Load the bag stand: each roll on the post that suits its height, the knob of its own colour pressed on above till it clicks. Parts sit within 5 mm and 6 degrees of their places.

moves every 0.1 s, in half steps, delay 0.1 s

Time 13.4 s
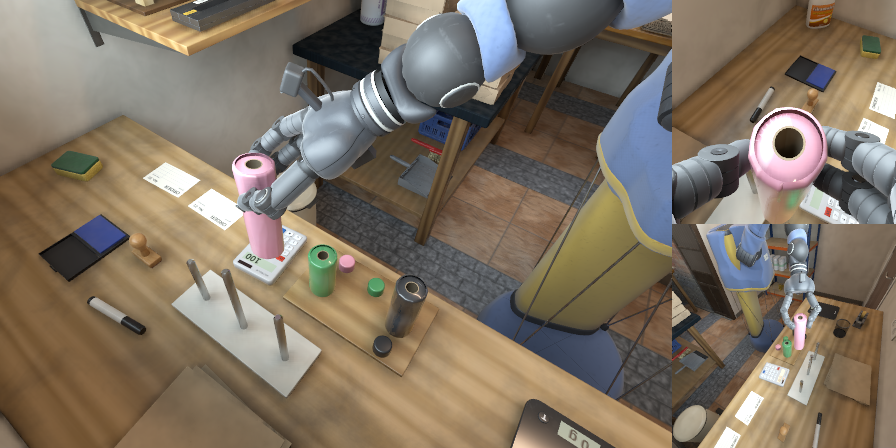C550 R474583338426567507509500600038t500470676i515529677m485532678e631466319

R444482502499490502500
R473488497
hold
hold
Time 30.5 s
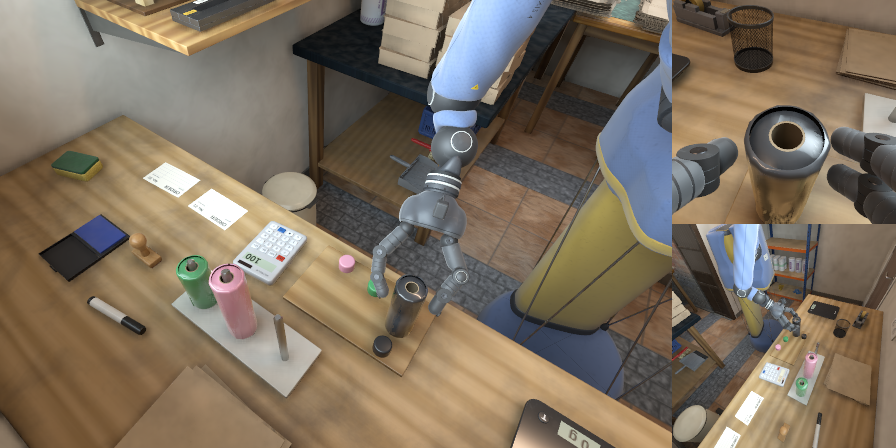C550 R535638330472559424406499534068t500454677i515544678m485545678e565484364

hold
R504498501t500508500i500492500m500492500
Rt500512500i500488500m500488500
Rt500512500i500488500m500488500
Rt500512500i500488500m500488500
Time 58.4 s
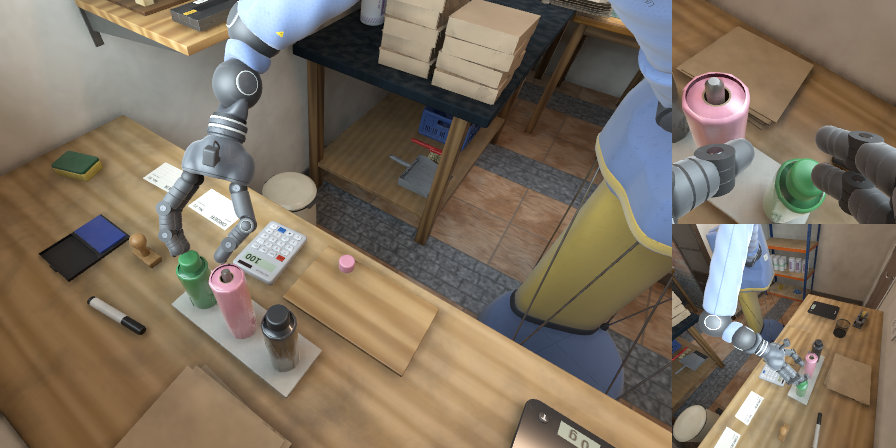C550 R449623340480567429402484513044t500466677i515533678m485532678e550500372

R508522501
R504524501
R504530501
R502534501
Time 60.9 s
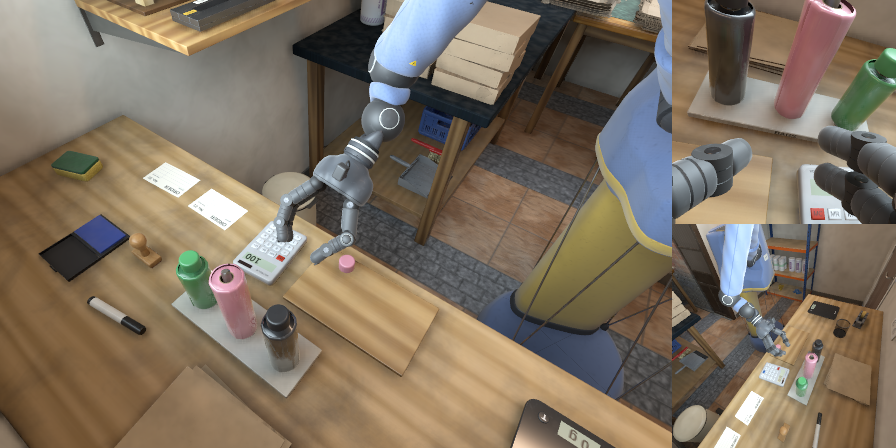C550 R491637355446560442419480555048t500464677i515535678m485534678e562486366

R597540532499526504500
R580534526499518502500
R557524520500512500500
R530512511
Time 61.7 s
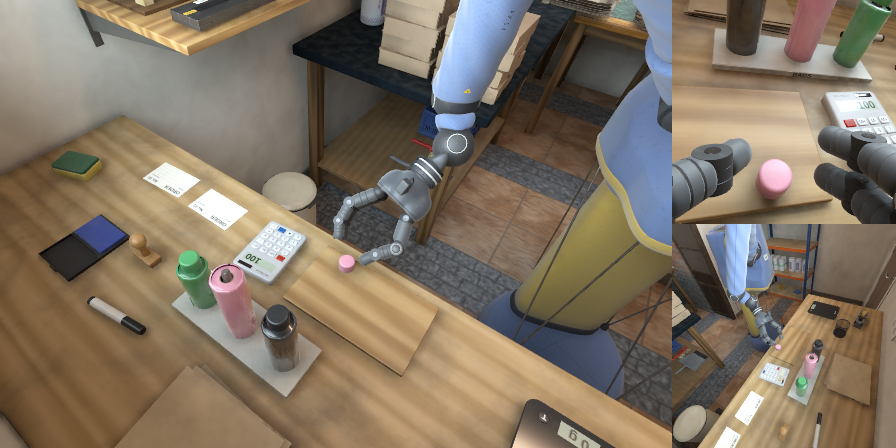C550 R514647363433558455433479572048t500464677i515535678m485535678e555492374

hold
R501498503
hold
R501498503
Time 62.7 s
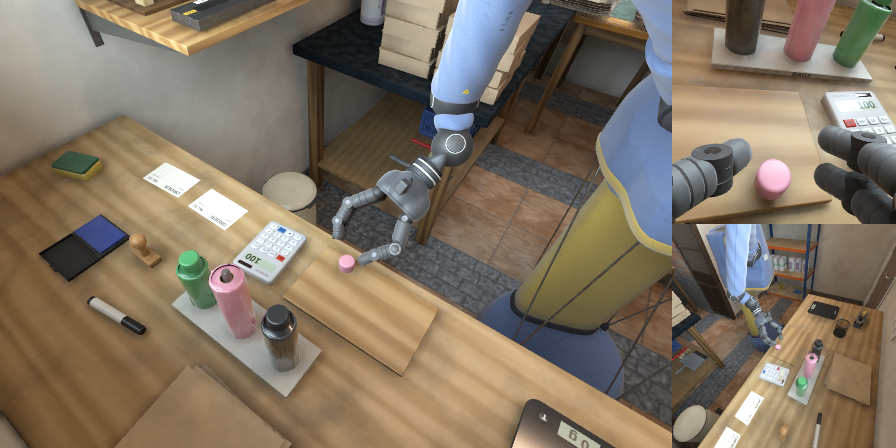C550 R513649363432558455433479572048t500464677i515535678m485535678e553494375

R491548497
R499526497
hold
R504498501
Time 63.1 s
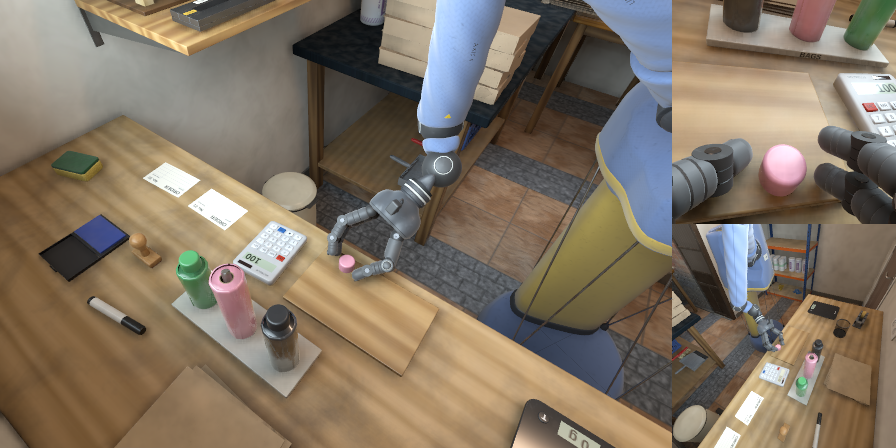C550 R511660362432557454433479572047t500465676i515535678m485535678e545504381

hold
Rt500499500
Rt500498500
Rt500508500i500491500m500492500
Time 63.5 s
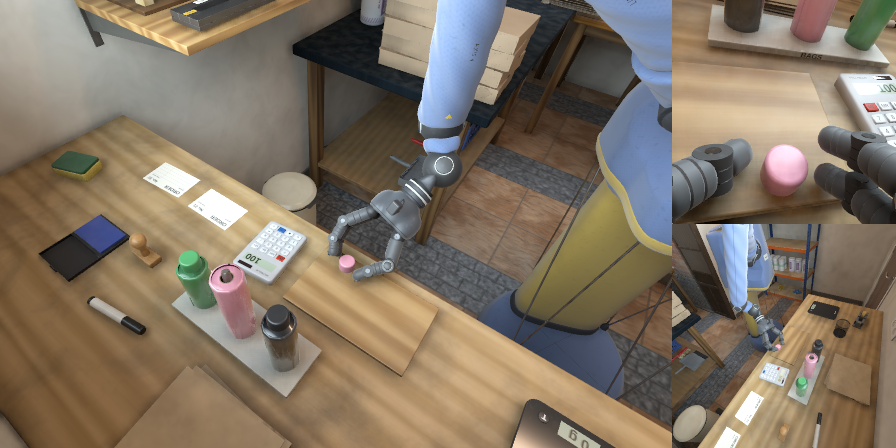C550 R511660362432557454434479572047t500465676i515535678m485535678e545504381

Rt500511500i500487500m500488500
Rt500511500i500487500m500488500
Rt500504500i500498499m500497500
Rt500503499i500498499m500497499
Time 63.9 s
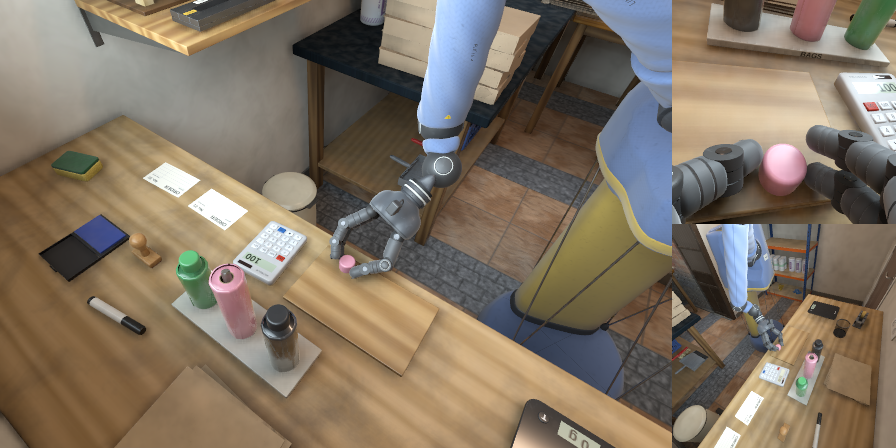C550 R511660362432557454434479572029t500474676i515524678m485525678e545504381

Rt500508497i500495498m500494498
Rt500505498i500496499m500495498
Rt500505498i500496499m500493498
R502484501t500505499
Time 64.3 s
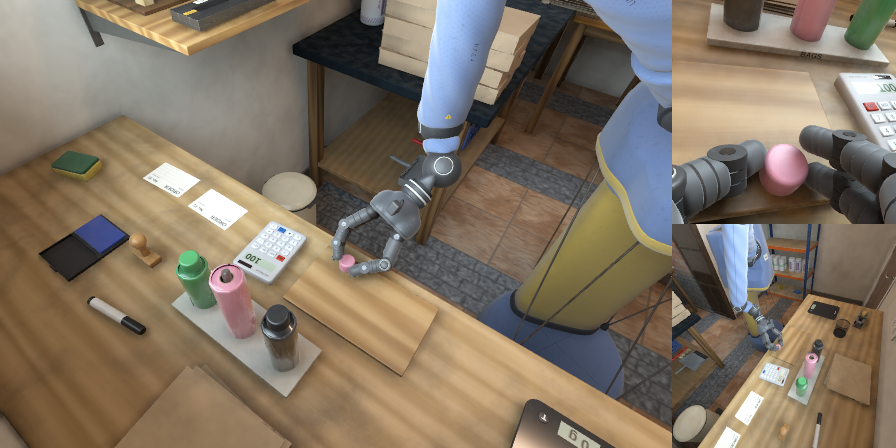C550 R511660362432557454434479572024t500476676i515520677m485526678e545504381

R499460497500496500500
R491434490500492500500
R478416479500490500500e565428442
R462412470500488500500
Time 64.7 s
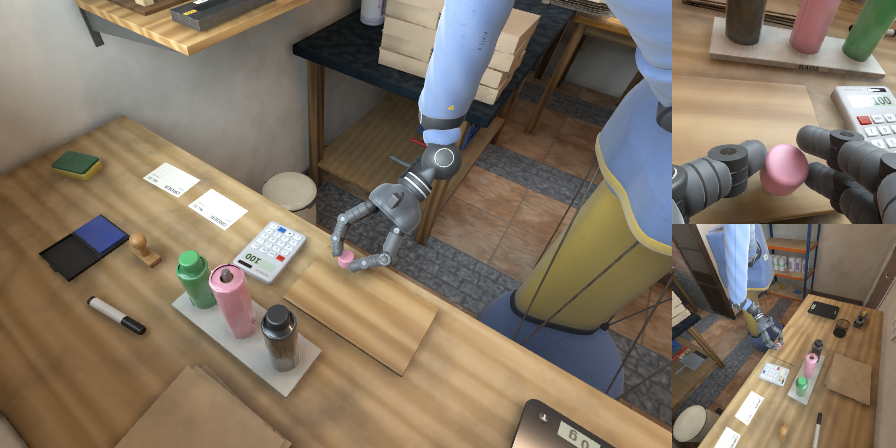C550 R510653361434557452432479570023t500476676i515518677m485526678e550497376

R450418461500484500500
R442424454500482500500
R437430450499482502500
R438430447499482502500e537474468
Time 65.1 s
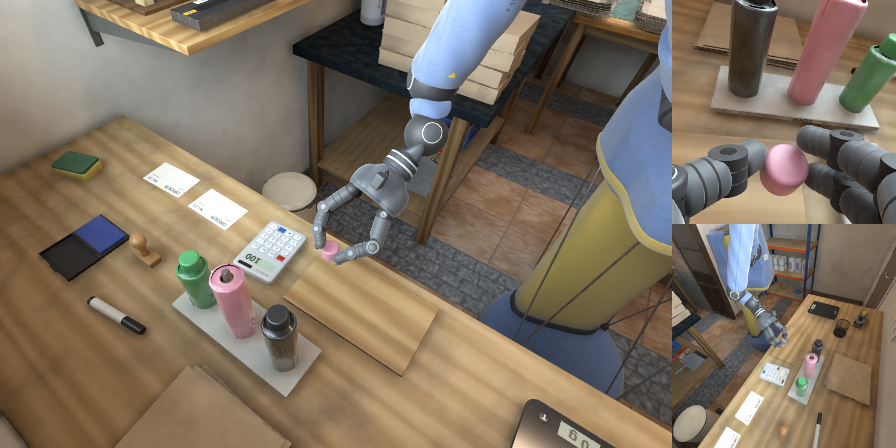C550 R500636352439558445424479562023t500476676i515518676m485526678e565484364

R442430448499482502500t500506499i500498500m500491498e531478477
R445426447500482500500t500505499i500499500e528482480
R444426449500484500500e521488482
R442428448499486502500e515492486
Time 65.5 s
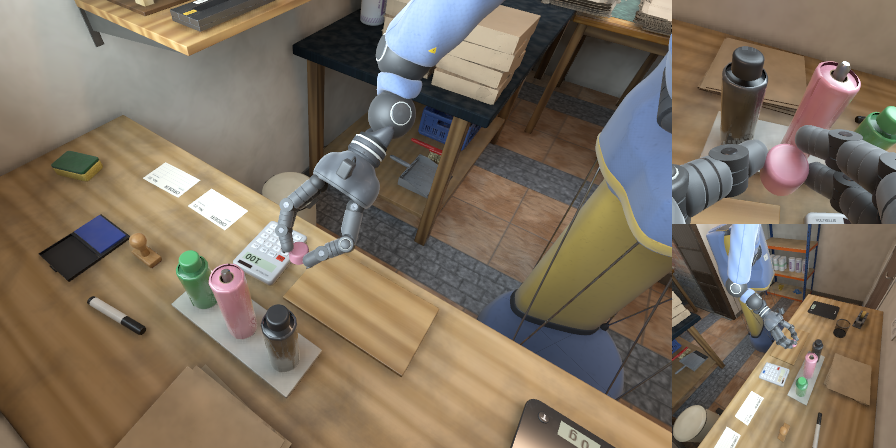C550 R487623340447558438417479551023t500476676i515517676m485526678e574478358

R441432450499488502500e508498488
R435440450499492502500e500504487
R429452450e490514486
R432470457t500506498i500499500e481522487
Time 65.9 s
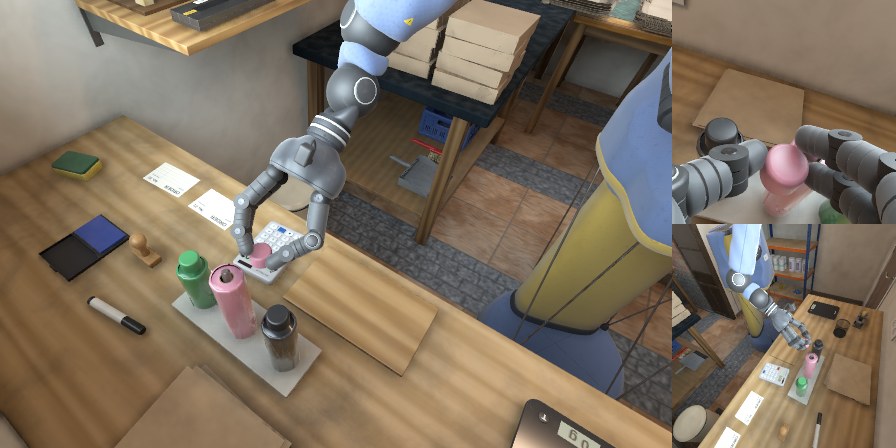C550 R474609329453558433412479544023t500476676i515517676m485526678e578475355

R445484470t500507498i500498500m500489497
R468494482t500509497i500497499m500488496
R489496496t500510497i500496499m500487496
Rt500505498i500501500m500490497
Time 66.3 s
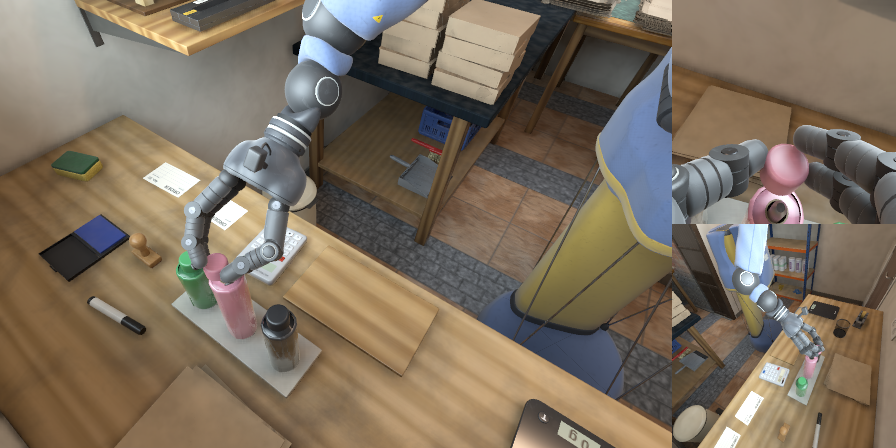C550 R462606321453558433412479543021t500477676i515516676m485526678e576478352

Rt500504499
R504496501
Rm500491497
Rt500505498
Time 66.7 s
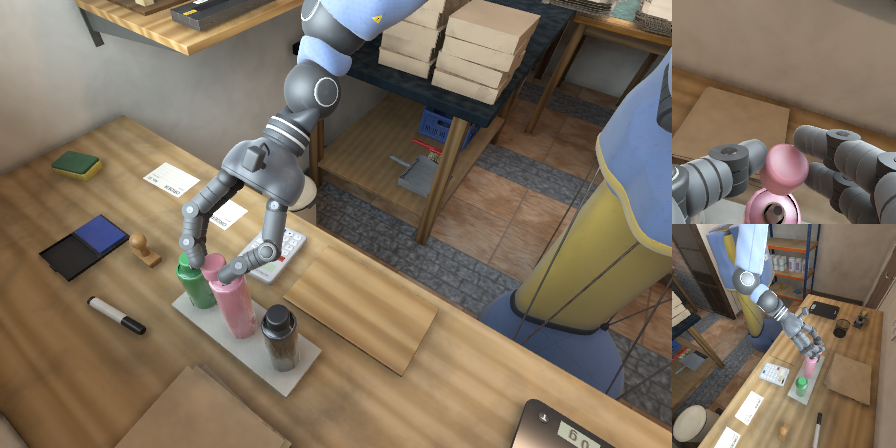C550 R462605321453557433413479544022t500476676i515516676m485525678e576478352

hold
R504496501
hold
hold
R507506517502500501500
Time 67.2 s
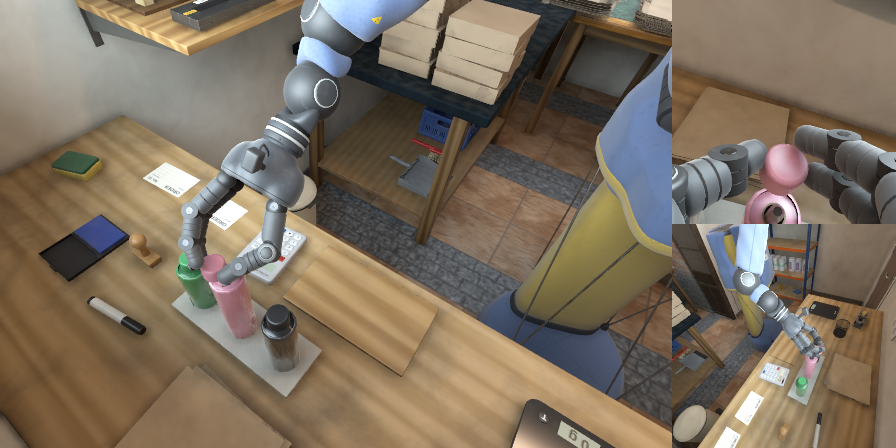C550 R462606321453557433413479544022t500476676i515516676m485525678e576478352

R510516533505500504500
R508524530
R505524515e471522509
R503524503e473520510
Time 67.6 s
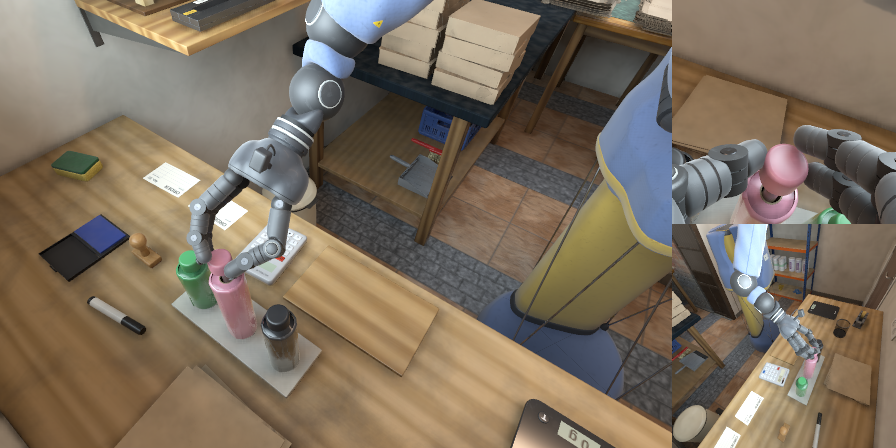C550 R463609326452558434413476543022t500476676i515516676m485525678e574480352

R504520501
R504516501
R504514501
R503508503
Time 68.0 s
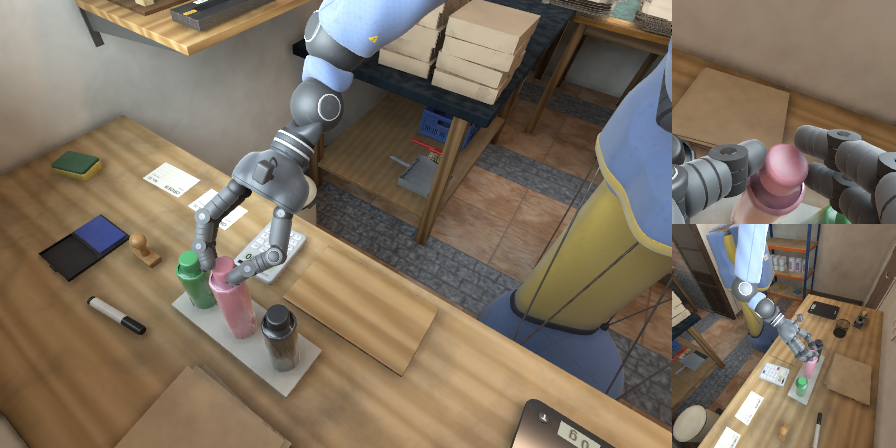C550 R463614326452558434413477543022t500476676i515516676m485525678e571482353

hold
hold
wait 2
Rt500504499m500494498
Rt500501500m500498500
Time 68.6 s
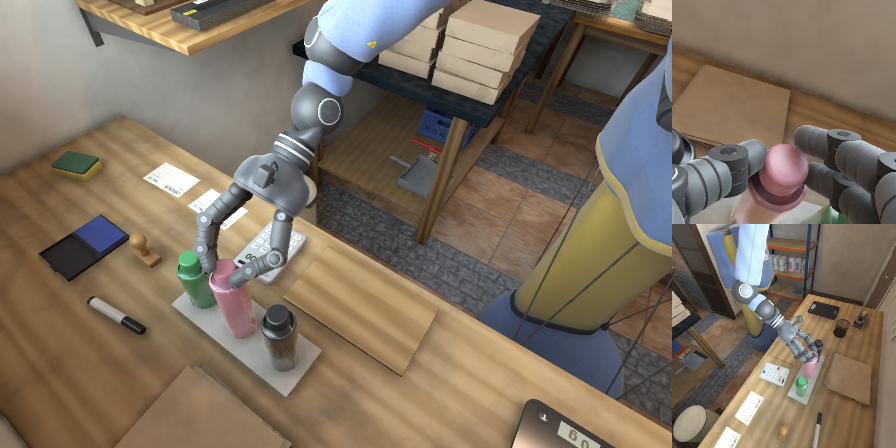C550 R463616326452558434413476543022t500476676i515516676m485525678e570483353

Rt500499500i500501500m500501500
Rt500498500i500502500m500502500
Rt500497500i500504500m500503500
Rt500496500i500505500m500504500
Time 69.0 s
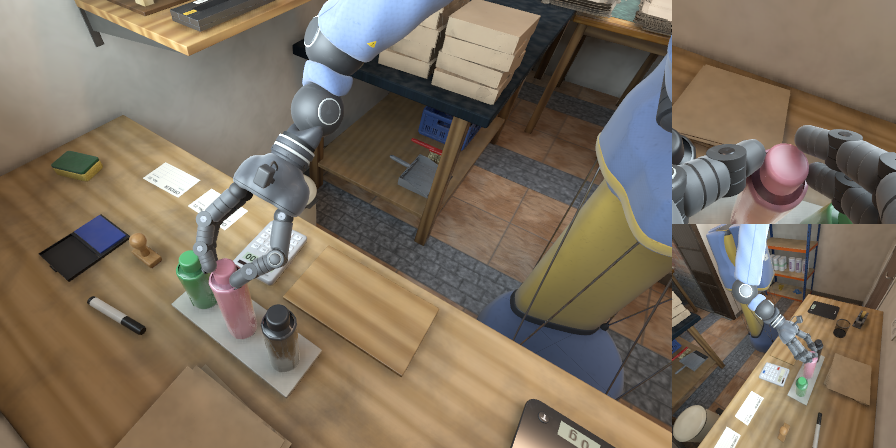C550 R463616326452558434413477543027t500474676i515518676m485528678e570483353

Rt500493500i500512501m500506500
Rt500494500i500512501m500504499
Ri500509501
Rt500498500i500505501
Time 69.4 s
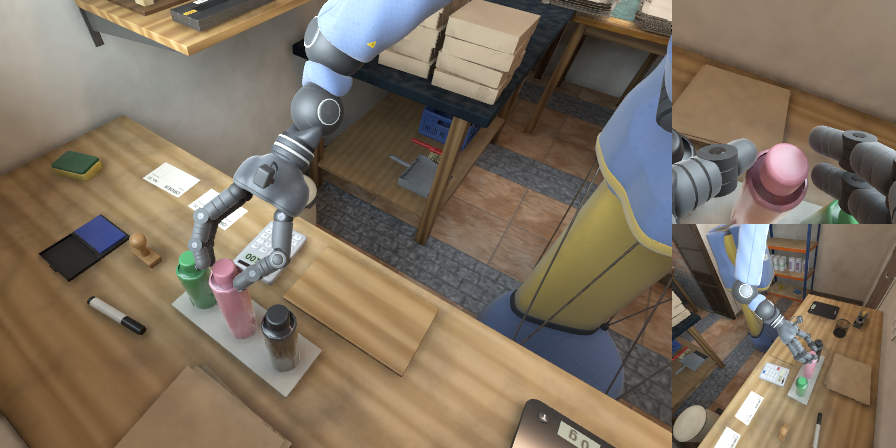C550 R463616326452558434413477543041t500467676i515529677m485533678e570483353

R504494501
R504480501
R504464501
R507458498
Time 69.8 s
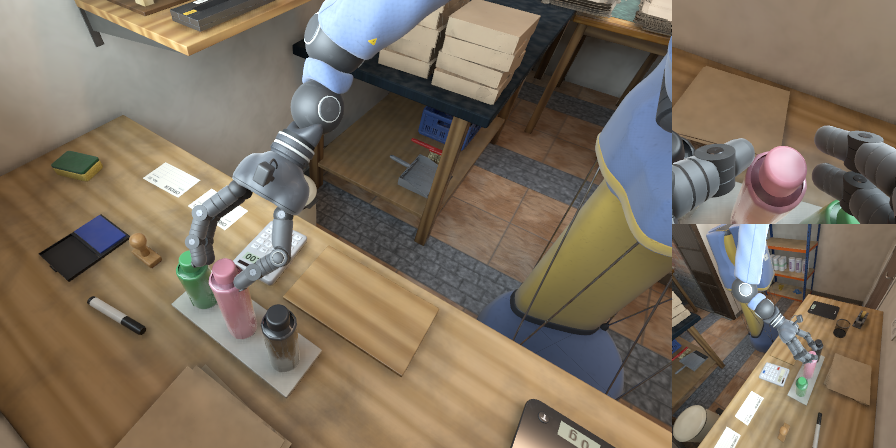C550 R463614326452558434413477543044t500466677i515532678m485533678e571482353

R512462496499502497500e512488502
R527476490496504494500e514486503
R538488488494506492500e514488496
R536500487496506494500e507496492
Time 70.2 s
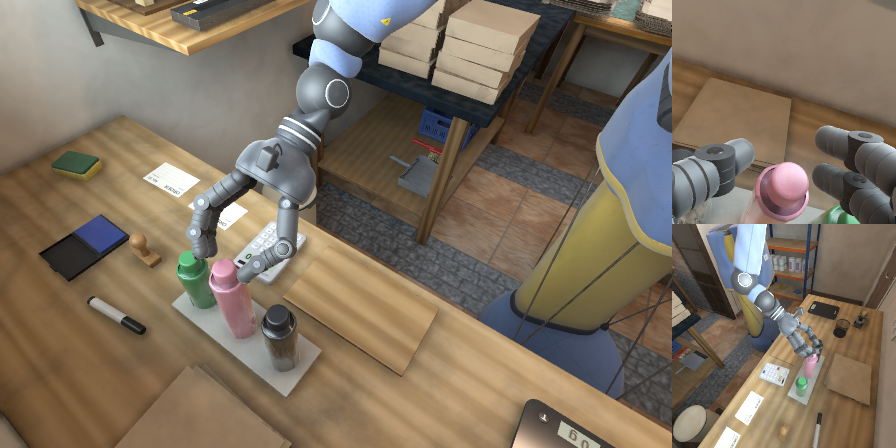C550 R466608325452558434413480546044t500466677i515532678m485533678e576478352

R526508492497504497500
R514516496
R506520500
R504518499
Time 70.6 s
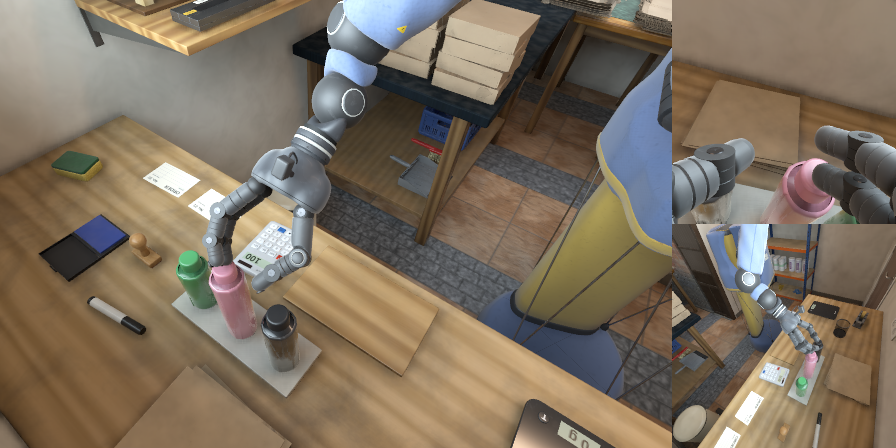C550 R470610323451558434414482548044t500466677i515532678m485533677e578476351

R504522499m500500501
R503524499499500496500m500498501
R500526500m500497502
Rm500496502
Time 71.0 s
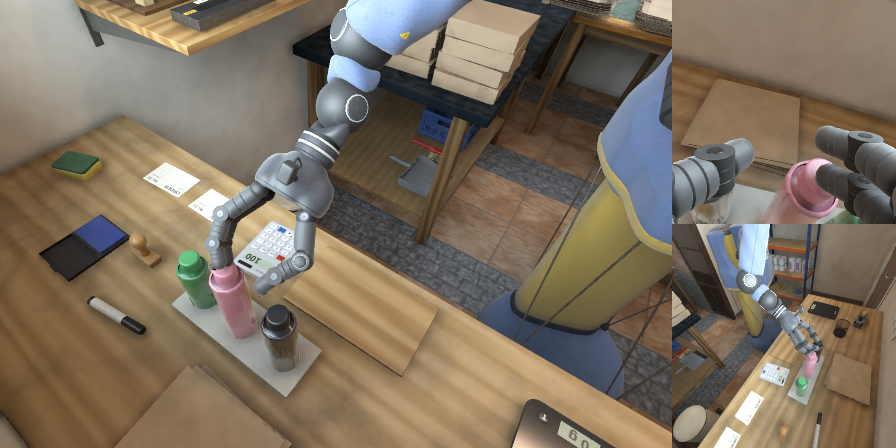C550 R471611323450557435414480548045t500466677i515532678m485536677e577478350

R499526502m500495502
hold
Rm500495503
R499524502t500495500i500506500m500500503
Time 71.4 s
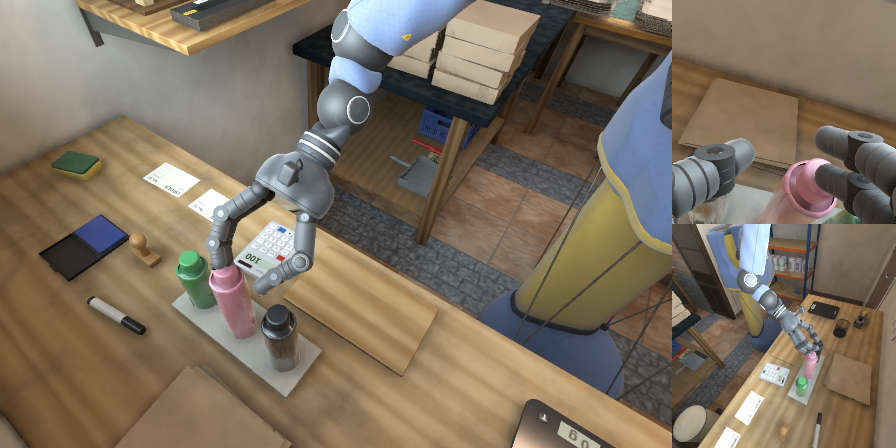C550 R471611323450557435415479548045t500466677i515532678m485535677e577478349

R499514502t500486500i500514500m500511503
R499504502t500483500i500517500m500518503
R499486504i500513500m500521502e497494520
R500470506m500524502e505486523
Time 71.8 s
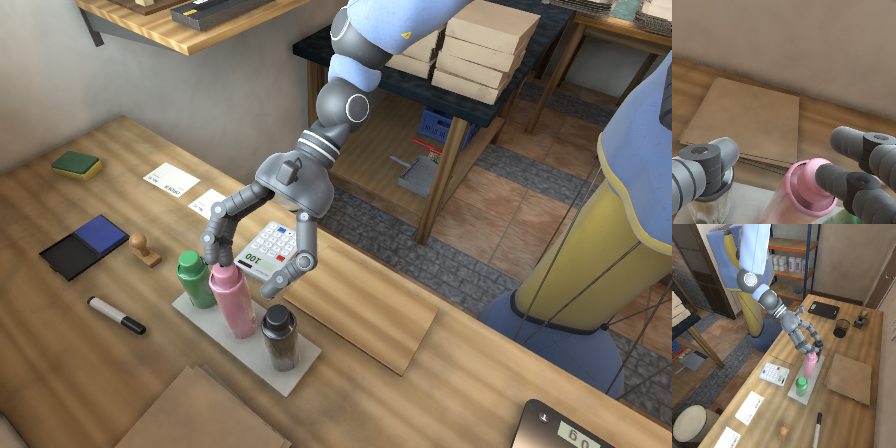C550 R471611323451558435414480548068t500452677i515546678m485540679e578478348

R515452518m500511499
R532444535m500499499
R546436550m500495499
R546436556m500495499
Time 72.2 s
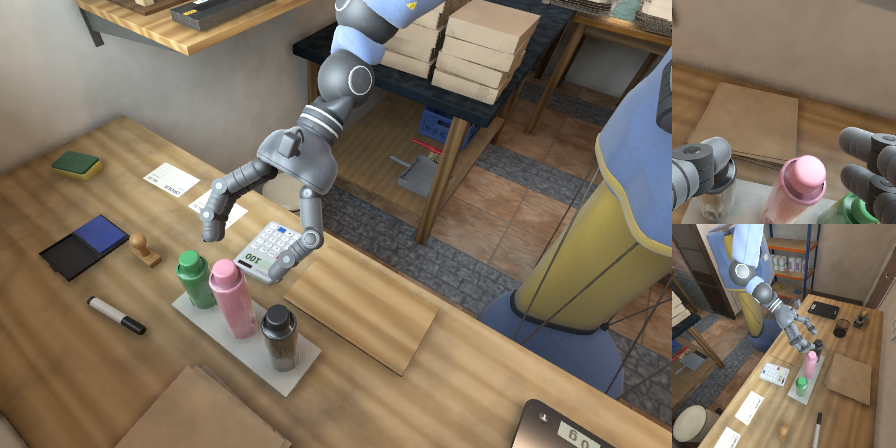C550 R475601329452558434414483548081t500448677i515550678m485554679e585470354

R537446551e522480510
R527462539e508500484
R514480520e497510478
hold
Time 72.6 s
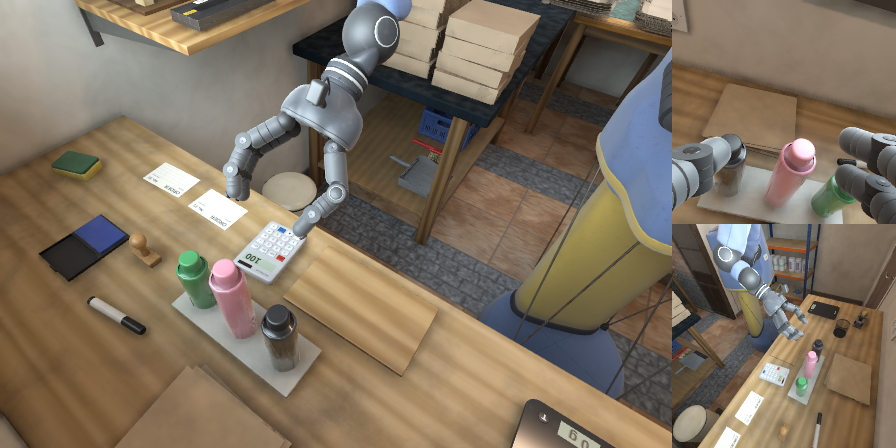C550 R481592337452558434414483548080t500448677i515550678m485551678e590467353

hold
hold
hold
hold
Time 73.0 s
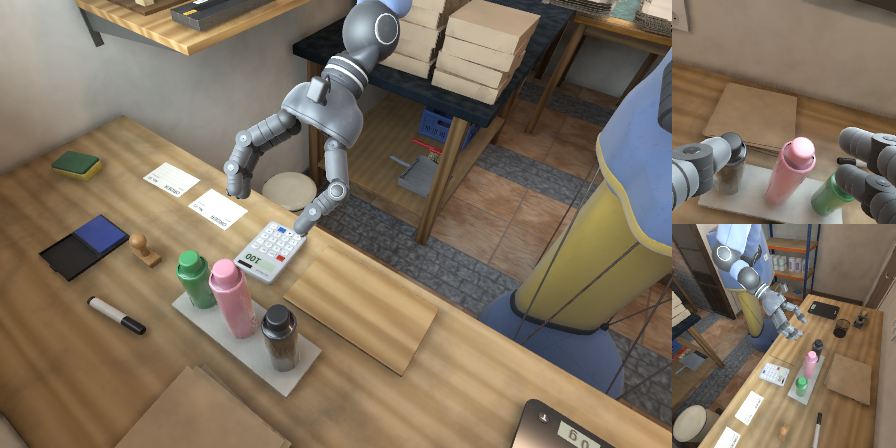C550 R481592337452558434414483548080t500448677i515550678m485551678e590467352

R504496499
hold
R504496501
hold
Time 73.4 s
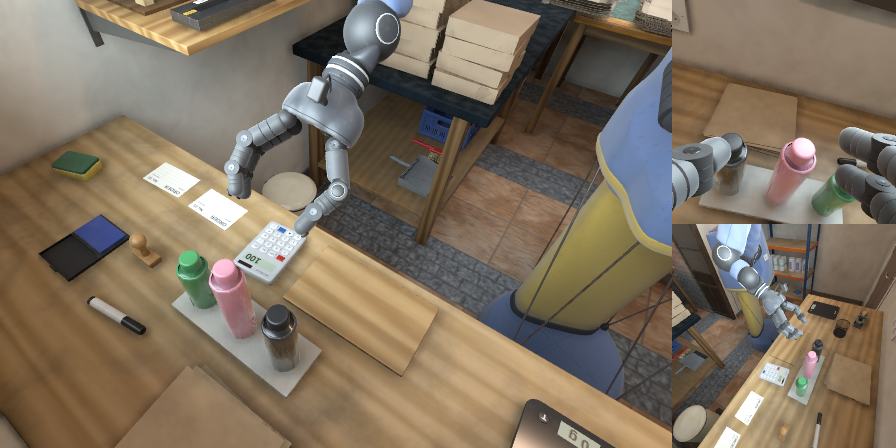C550 R481592337452558434414483548080t500448677i515550678m485551678e590467352

hold
hold
hold
hold
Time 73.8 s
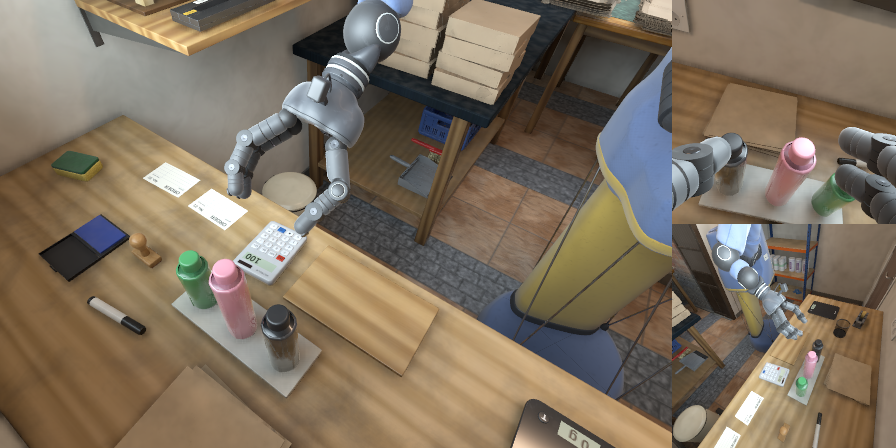C550 R481592337452558434414483548080t500448677i515550678m485551678e590467352

hold
hold
hold
hold
